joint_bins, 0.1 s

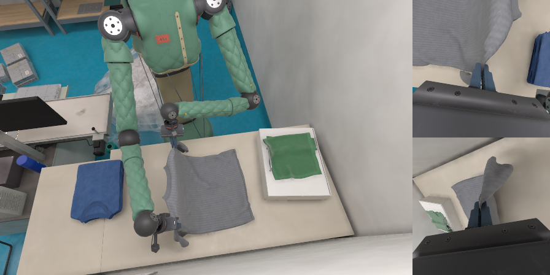R joints 44 16 -10 72 44 -103 27, 965 -275 292, 11 41 -91, -24 -87 -42, 3. L joints 45 13 -72 120 27 -102 67, 578 -171 290, 41 -17 -90, -29 -96 4, 4. Torso joints 924. Base. Camera 1101 -159 1313, -44 14 -89, 36 93 -3

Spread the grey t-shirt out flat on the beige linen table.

125 130 130 127 130 129 125 0 127 125 124 124 123 129 130 0 128 128 128 128
